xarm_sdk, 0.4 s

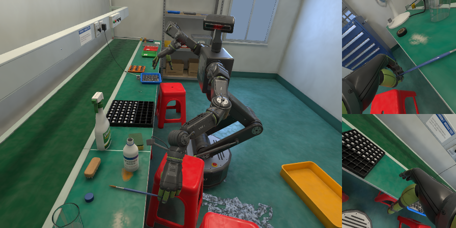R 359 27 209, 0 0 -100, 100 0 0, 96, tips 15 -12 123, 21 106 124, 4 106 125, -13 107 122, -28 104 102. L 340 866 0, 14 9 -99, -10 -99 -10, 0, tips 15 -41 124, 23 -53 125, 6 -52 125, -10 -41 61, -21 -40 55. Camera 357 1353 653, -5 -86 -52, -100 2 6
right.set_servo_cartesian([359.1, 26.5, 208.7, -179.9, 0.0, 90.0])
right.set_gripper_position(850)
right.move_thumb(14.9, -12.0, 123.1)
right.move_index(21.1, 105.6, 124.2)
right.move_middle(3.9, 106.3, 125.3)
right.move_ring(-12.6, 106.7, 121.6)
right.move_little(-28.2, 104.3, 102.2)
left.set_servo_cartesian([340.5, 865.6, 0.5, -174.1, -7.2, -6.7])
left.set_gripper_position(0)
left.move_thumb(15.0, -40.6, 123.7)
left.move_index(23.2, -52.7, 125.1)
left.move_middle(6.2, -52.1, 124.6)
left.move_ring(-9.8, -41.0, 61.0)
left.move_little(-21.3, -40.3, 54.8)

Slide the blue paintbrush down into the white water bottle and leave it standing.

right.set_servo_cartesian([359.1, 26.4, 208.7, -180.0, 0.0, 90.0])
left.set_servo_cartesian([340.4, 865.6, -0.7, -174.1, -7.1, -6.7])
left.move_thumb(15.3, -41.8, 123.4)
left.move_index(22.7, -51.1, 124.3)
left.move_middle(6.2, -51.4, 124.2)
left.move_ring(-10.0, -40.3, 61.4)
left.move_little(-21.0, -40.3, 54.7)
